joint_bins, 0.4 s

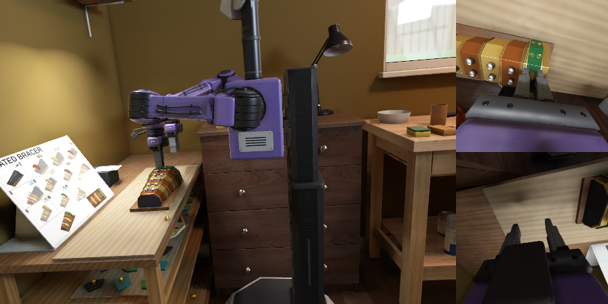R joints 126 61 48 115 -53 -89 -113, 454 -277 130, 0 0 -100, -9 100 0, 53. L joints 97 3 78 82 70 95 53, 463 -81 109, 0 0 -100, 9 -100 0, 15. Torso joints 691. Base. Camera -12 1118 444, 15 -96 -24, -99 -13 -8

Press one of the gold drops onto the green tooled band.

128 128 128 128 128 128 128 144 128 128 128 128 128 127 128 81 128 128 128 128
